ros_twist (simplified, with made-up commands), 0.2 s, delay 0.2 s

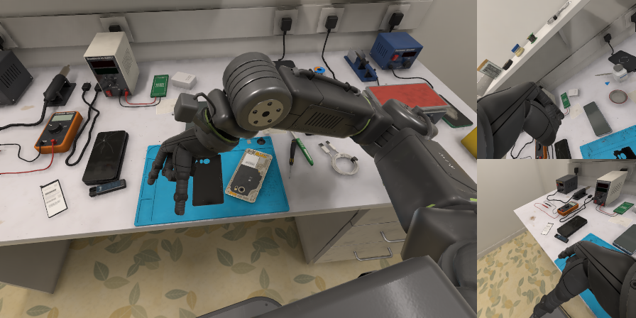R 325 35 185, -53 53 -66, 84 42 -34, 61, tips 13 -11 103, 13 89 104, 5 37 63, -8 33 56, -18 32 50. L 567 -45 376, 0 0 -100, -100 0 0, 0, tips 17 -37 67, 14 -40 104, 5 -36 62, -8 -34 55, -18 -32 50. Base. Head -17 52. Camera 125 -23 493, 58 -18 -79, -29 -96 0

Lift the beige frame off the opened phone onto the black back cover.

right_twist: {linear: {x: 0.010, y: -0.062, z: -0.126}, angular: {x: -0.76, y: -0.17, z: -0.51}}
right_gripper: {position: 0.061}
right_thumb: {thumb_x: 0.000, thumb_y: 0.000, thumb_z: 0.000}
right_index: {index_x: 0.000, index_y: 0.000, index_z: 0.000}
right_middle: {middle_x: 0.000, middle_y: 0.000, middle_z: 0.000}
right_ring: {ring_x: 0.000, ring_y: 0.000, ring_z: 0.000}
right_little: {little_x: 0.000, little_y: 0.000, little_z: 0.000}
left_twist: {linear: {x: 0.000, y: 0.000, z: 0.000}, angular: {x: 0.00, y: 0.00, z: 0.00}}
left_gripper: {position: 0.000}
left_thumb: {thumb_x: 0.000, thumb_y: 0.000, thumb_z: 0.000}
left_index: {index_x: 0.000, index_y: 0.000, index_z: 0.000}
left_middle: {middle_x: 0.000, middle_y: 0.000, middle_z: 0.000}
left_ring: {ring_x: 0.000, ring_y: 0.000, ring_z: 0.000}
left_little: {little_x: 0.000, little_y: 0.000, little_z: 0.000}
cmd_vel: {linear: {x: 0.000, y: 0.000}, angular: {z: 0.00}}
head: {pan: 0.00, tilt: 0.00}
